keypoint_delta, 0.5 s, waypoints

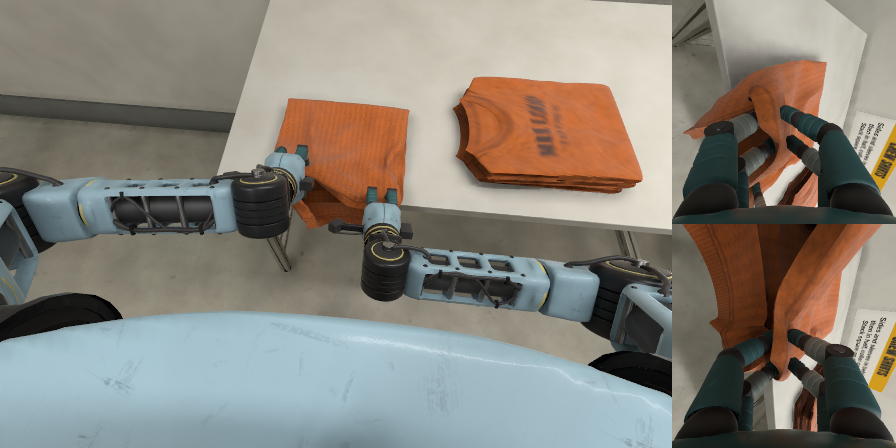R 87 557 297, 8 58 81, 6 -81 58, 4, tips 18 -9 131, 19 10 132, -19 10 132, -19 -8 132. L -78 492 337, 7 68 73, 8 -73 68, 1, tips 19 2 130, 19 -16 130, -19 -10 129, -19 8 129. Base. Head 6 66. Camera 1392, 0 91 41, 100 0 0

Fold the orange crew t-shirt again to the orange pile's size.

R499505497501495503501503498t500526487i500464478m500464478r500537477 L500500500500503497500496503t500481488i500530484m500525486r500476485 B500500500 E500500
